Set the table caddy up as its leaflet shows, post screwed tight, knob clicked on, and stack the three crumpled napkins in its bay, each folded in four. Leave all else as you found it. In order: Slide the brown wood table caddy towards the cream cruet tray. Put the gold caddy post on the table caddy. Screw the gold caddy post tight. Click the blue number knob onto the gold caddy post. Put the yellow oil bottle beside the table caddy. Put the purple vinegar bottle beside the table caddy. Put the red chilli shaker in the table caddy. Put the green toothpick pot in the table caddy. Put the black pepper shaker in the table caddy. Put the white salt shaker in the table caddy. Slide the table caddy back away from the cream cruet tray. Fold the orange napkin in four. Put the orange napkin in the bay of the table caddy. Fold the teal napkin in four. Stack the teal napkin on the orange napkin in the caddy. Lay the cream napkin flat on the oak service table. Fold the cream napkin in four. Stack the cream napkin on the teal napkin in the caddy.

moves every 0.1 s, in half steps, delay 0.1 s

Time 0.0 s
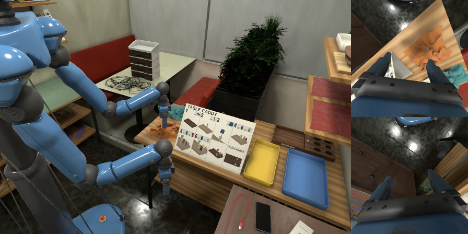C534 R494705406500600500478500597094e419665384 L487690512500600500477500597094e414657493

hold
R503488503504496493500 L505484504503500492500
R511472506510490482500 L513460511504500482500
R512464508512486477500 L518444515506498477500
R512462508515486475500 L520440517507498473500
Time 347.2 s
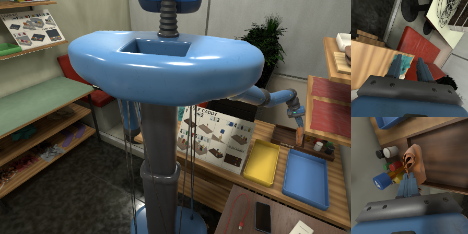C534 R710699520547583471429555543003e618633492 L453671575512579560514438577040e446679481

R478516514501496498500
R478516516500496500500
R478514516500496500500
R480516516
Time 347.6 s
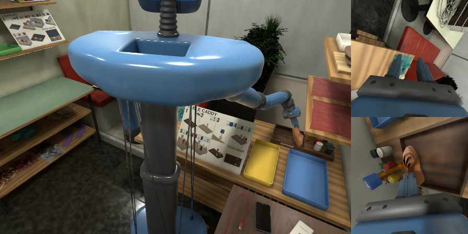C534 R706702523549583472428556541003e615637493 L453671575512579560514438577040e446679481

R480518516500498500500
R480516514
R480518514501500498500
R480520514499500497500
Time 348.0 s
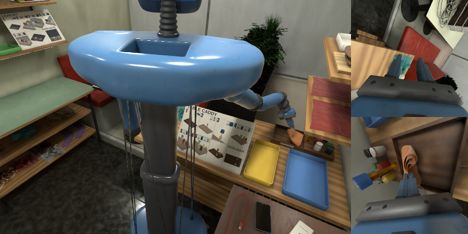C534 R702706526549583473427556540003e612640494 L453671575512579560514438577040e446679481

R483520513
R484520511
R484520511501500498500
R482522511
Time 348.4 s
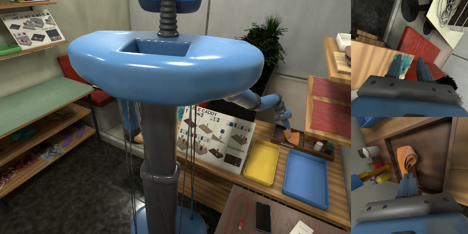C534 R698711529550582473428557539003e610640496 L453671575512579560514438577040e446679481

R482522509499500497500
R484522509
R491514508
hold
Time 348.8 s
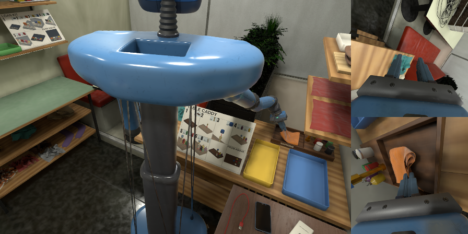C534 R694716531551581472429559539003e608640497 L453671575512579560514438577040e446679481

hold
hold
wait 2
R501498498
hold
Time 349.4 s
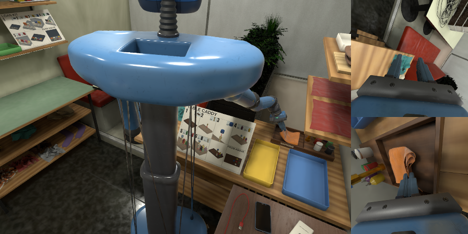C534 R694716531551581472429558539003e608639498 L453671575512579560514438577040e446679481

hold
hold
R494506500
R489512501499500497500
R487516500
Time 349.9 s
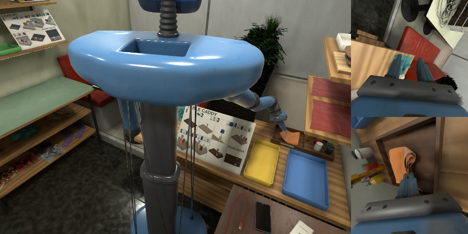C534 R693717531552581472429559539003e607641498 L453671575512579560514438577040e446679481

R488516498499500497500
R488516498
R488516498499502497500
R489516496
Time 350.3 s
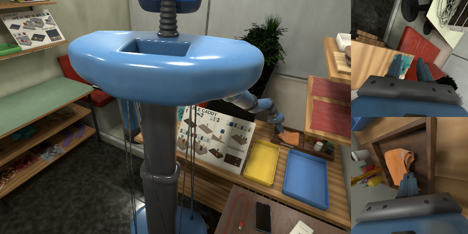C534 R691720531553580471430560538003e606642497 L453671575512579560514438577040e446679481

R491514497499500497500
hold
R498502499
hold
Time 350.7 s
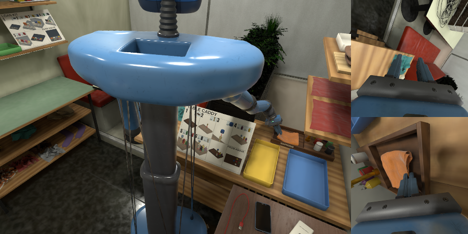C534 R689723530554579470431562538003e605643498 L453671575512579560514438577040e446679481

hold
R501496498500500500511
R503494497
R504494495
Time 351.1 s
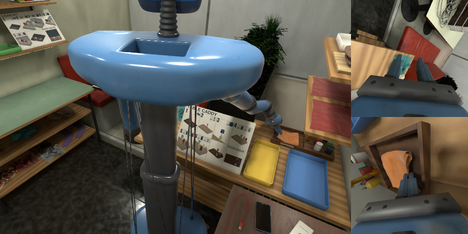C534 R689723530554579470431562538003e605644497 L453671575512579560514438577040e446679481

R503492497
R497492501
R494490504
R490486509501500503500
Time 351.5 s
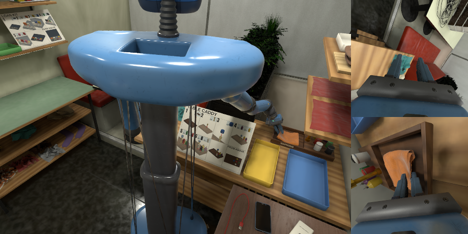C534 R689721530554579470431562538014e604646496 L453671575512579560514438577040e446679481

R487482513503500505504
R489476515503500505500
R492476516503500505500
R497484509503500503500
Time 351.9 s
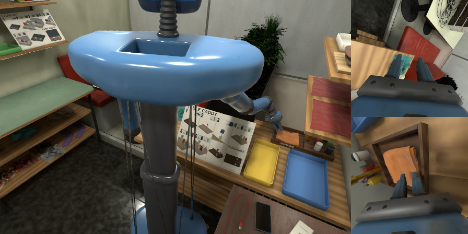C534 R687716533551581472429558539018e602647496 L453671575512579560514438577040e446679481

R499494502501500503500
hold
hold
hold
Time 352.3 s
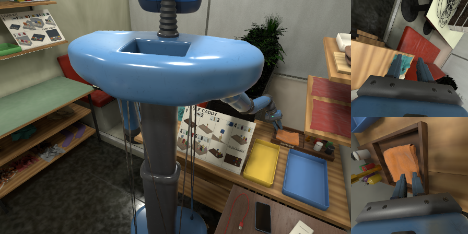C534 R687716534550582472428557539018e602647496 L453671575512579560514438577040e446679481

R500490500e498492499 L498490499e500492500
R500474500e498476499 L498474499e500474500
R498458499e498464499 L500458500e499462502
R498450499e497462497 L501450498e500456506
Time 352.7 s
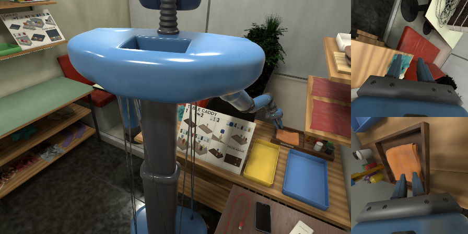C534 R687712534550582472428557539018e602645496 L453667575512579560514438577040e446676481

R498450499e497462497 L501450498e500458506
R500456500e498462499 L500454500e499458502
R500464500e500458500 L500462500e501460498
R500474500e503456503 L500476500e500462487
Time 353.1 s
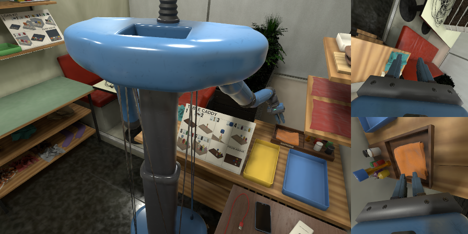C534 R687701534550582473428557539018e602636496 L453656575512579561514438577040e446667482

hold
L498498499
hold
hold
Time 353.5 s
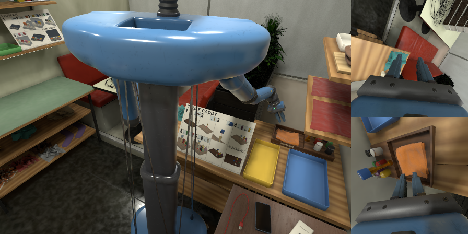C534 R687699534550582472428557539018e602631496 L453654575512579560514438577040e446662481

hold
R500460513503490503500
R500420525504480508500
R499406529503476509500
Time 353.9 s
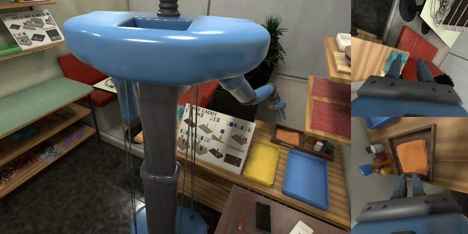C534 R687691537550584478424555535018e601633495 L453654575512579560514438577040e446662481

R499408529503476509500
R499408527503476509500
R500408525501478509500
R500408525502478507500
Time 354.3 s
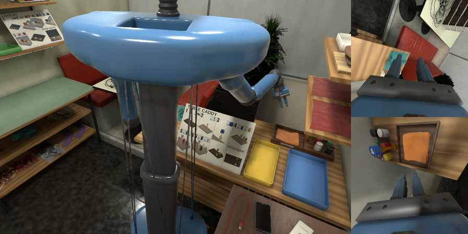C534 R687672542547587487416549523018e601632495 L453654575512579561514438577040e446662481

R499408523502478507500
R499406521501480509500
R498412518501482509500
R498444512501488504500
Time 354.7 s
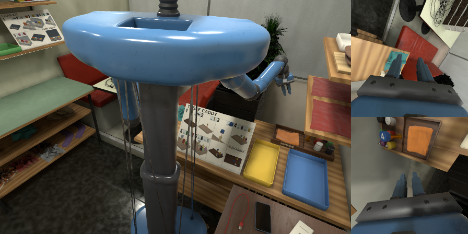C534 R686652547543590496410544509018e605626498 L453654575512579560514438577040e446662481

hold
R500500500
hold
hold
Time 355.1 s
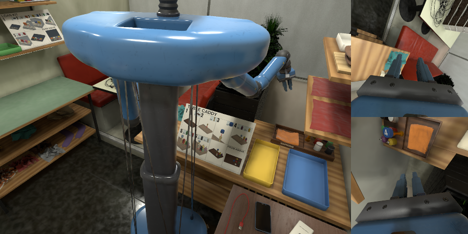C534 R686648548542591497410542506018e607623499 L453654575512579560514438577040e446662481

B498503499
B496508497
B494513495
B492518494
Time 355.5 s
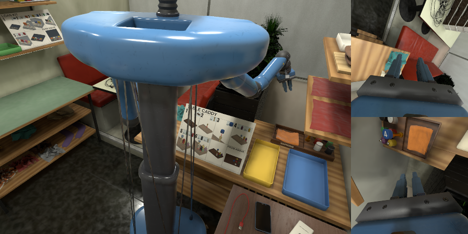C534 R685648547542591497410542506018e606623498 L452654575512579560515438577040e445662481

L494500498 B489523492
B486528490
B485533489
B483536487
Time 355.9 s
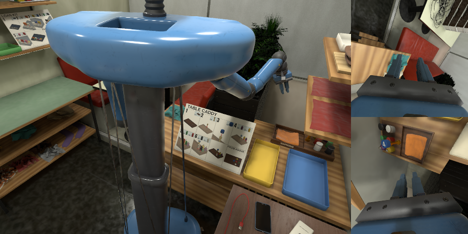C534 R674648537542591496410542509018e593623491 L442654573514579560517438577040e432662479

B482539485
B480542485
B479546484
B478548483
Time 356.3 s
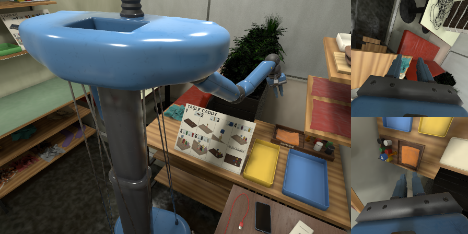C534 R661648526542591494410542513018e580623484 L431654570516579559520438576040e419662477

B477549482
B476550482
B476551482
B477551482
